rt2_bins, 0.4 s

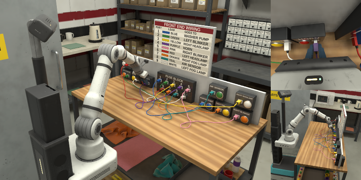R 721 219 48, 54 1 -84, 0 -100 -1, 17. Base. Camera -522 -926 748, 64 65 -41, 71 -70 0

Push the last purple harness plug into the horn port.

0 136 127 128 128 128 128 255 128 128 128
